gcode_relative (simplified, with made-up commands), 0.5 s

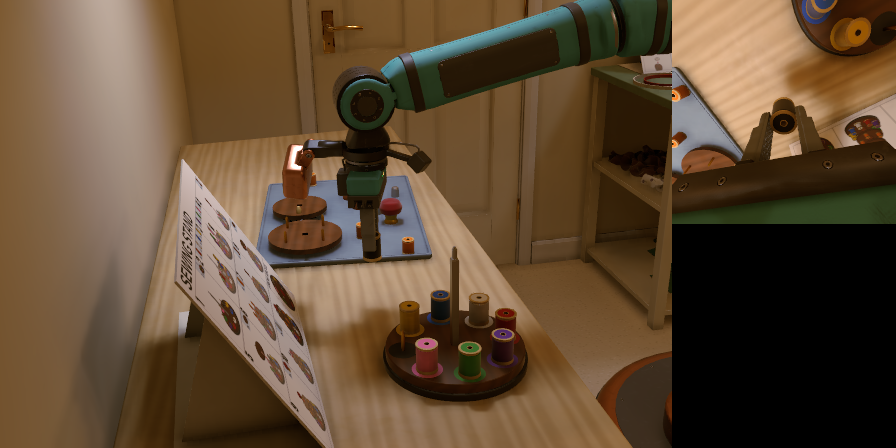R 678 -280 123, -1 0 -100, 63 78 -1, 28. Camera 1229 633 601, -44 -81 -39, -87 50 -6

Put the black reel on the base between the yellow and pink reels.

G91 G1 X38.2 Y111.1 Z-6.3 A0.0 B-0.5 C1.0 S22.3
